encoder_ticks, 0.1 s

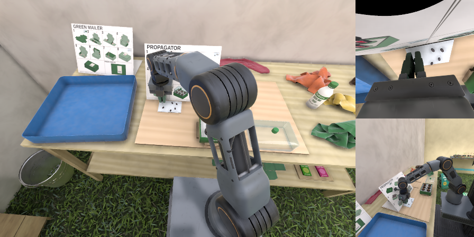R joints -32 31 85 0 64 34, 495 268 44, 0 0 -100, -4 -100 0, 6. Torso joints 218. Base. Camera 13 171 553, 59 3 -81, 6 -100 0
1688,2403,3014,2048,2774,2437,6,218,0,0,2048

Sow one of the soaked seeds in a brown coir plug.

1698,2352,3028,2048,2812,2376,7,218,0,0,2048
